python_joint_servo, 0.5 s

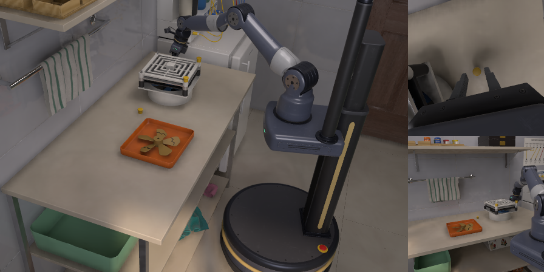R joints 39 70 37 9 59 -31, 620 -417 63, 27 -5 -96, -20 -98 -1, 40. Torso joints 502. Base. Camera 402 1614 1087, 1 -81 -58, -100 -6 7
arm.servo_j([0.682, 1.223, 0.654, 0.155, 1.030, -0.543])
arm.gripper.move(0.040)
torso.move(0.502)
base.move(0.000, 0.000, 0.000)

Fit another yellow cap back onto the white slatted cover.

arm.servo_j([0.681, 1.242, 0.662, 0.157, 1.002, -0.545])
